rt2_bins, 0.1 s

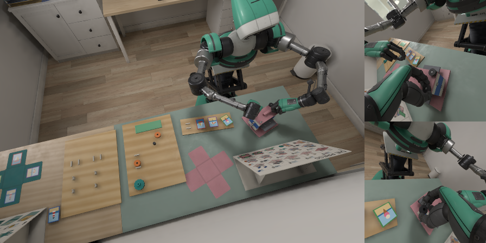R 518 -134 153, 0 0 -100, -66 75 0, 17, tips 15 30 124, 24 62 125, 6 63 125, -11 43 56, -22 42 51. L 540 65 122, 0 1 -100, 43 90 1, 17, tips 15 -31 124, 23 -62 125, 6 -64 125, -10 -42 56, -22 -42 51. Base. Camera 887 -567 1021, -43 8 -90, 25 97 -4

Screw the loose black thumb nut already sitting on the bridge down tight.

0 128 128 128 128 128 128 250 128 128 128 128 128 128 128 128 128 128 128 128 128 128 128 128 128 128 128 128 128 206 128 128 128 128 127 129 128 128 128 128 128 128 128 128 128 128 128 128
